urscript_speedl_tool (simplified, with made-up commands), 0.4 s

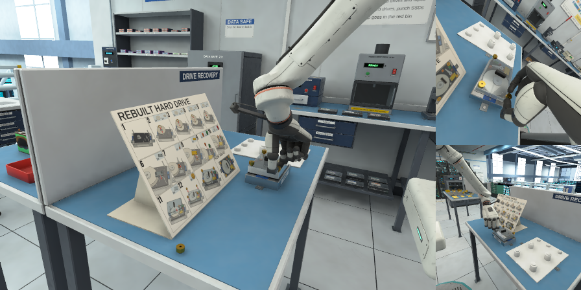R 200 318 740, 3 100 2, 59 -3 81, 8, tips 24 46 154, 25 88 156, 9 62 103, -14 57 90, -31 56 81. Base. Camera 369, 1 31 95, 100 -4 0

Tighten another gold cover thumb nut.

speedl(in_tool([-0.002, 0.001, -0.001, 0.01, 0.05, -1.32]), a=5)
rq_move(241)
set_thumb([0.000, 0.000, 0.000])
set_index([0.000, 0.000, 0.000])
set_middle([-0.002, 0.001, 0.002])
set_ring([0.000, 0.000, 0.003])
set_little([0.000, -0.001, 0.007])
set_base([0.000, 0.000, 0.000])
